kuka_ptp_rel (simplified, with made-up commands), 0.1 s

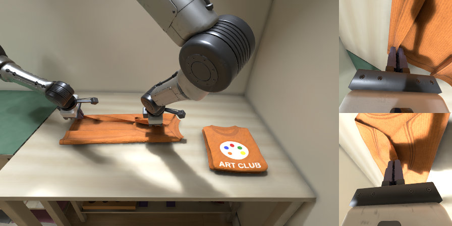R joints 3 56 -69 104 1 -33 -42, 257 -280 843, 38 23 -90, -76 -47 -44, 3. L joints -5 19 -77 95 -26 -85 24, 143 68 814, 38 24 -90, -76 -48 -44, 4. Torso joints 667. Base. Camera -249 -606 1308, 73 38 -57, 48 -88 3

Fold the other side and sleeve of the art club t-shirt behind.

R: PTP_REL {A1 -1.11, A2 -0.33, A3 0.83, A4 -1.26, A5 -1.66, A6 1.90, A7 0.92}
R: GRIP(0.0)
L: PTP_REL {A1 -0.07, A2 -0.36, A3 -0.20, A4 -0.65, A5 -0.75, A6 -0.03, A7 0.39}
L: GRIP(0.0)
